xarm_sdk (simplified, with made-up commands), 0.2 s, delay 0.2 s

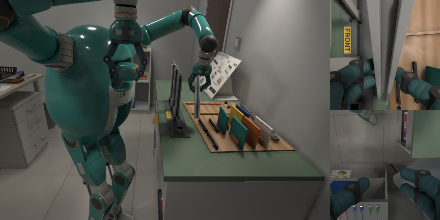R 296 -221 336, 0 -1 -100, 87 50 0, 39, tips 0 -29 146, 12 28 147, -12 28 147. L 407 236 191, -16 29 -94, 91 41 -3, 17, tips 0 17 145, 12 -16 147, -12 -16 146. Base. Camera 624 -710 482, -34 85 -40, 91 40 6
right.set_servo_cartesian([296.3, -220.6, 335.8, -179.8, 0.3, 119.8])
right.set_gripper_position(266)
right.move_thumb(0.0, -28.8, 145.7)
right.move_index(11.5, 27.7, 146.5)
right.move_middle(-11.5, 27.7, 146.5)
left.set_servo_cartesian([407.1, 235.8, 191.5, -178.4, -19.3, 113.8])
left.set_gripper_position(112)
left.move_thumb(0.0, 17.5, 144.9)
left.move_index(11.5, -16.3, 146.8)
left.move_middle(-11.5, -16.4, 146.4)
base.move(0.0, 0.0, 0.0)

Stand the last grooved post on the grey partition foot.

right.set_servo_cartesian([296.3, -220.8, 335.6, -179.8, 0.2, 119.8])
right.move_thumb(0.0, -29.1, 145.8)
right.move_index(11.5, 27.7, 146.8)
right.move_middle(-11.5, 27.7, 146.8)
left.set_servo_cartesian([407.9, 168.9, 217.5, -178.1, -35.7, 115.1])
left.set_gripper_position(11)
left.move_thumb(0.0, -14.0, 126.8)
left.move_index(11.5, 10.4, 134.0)
left.move_middle(-11.5, 8.3, 134.8)
base.move(-0.1, -0.1, 0.0)
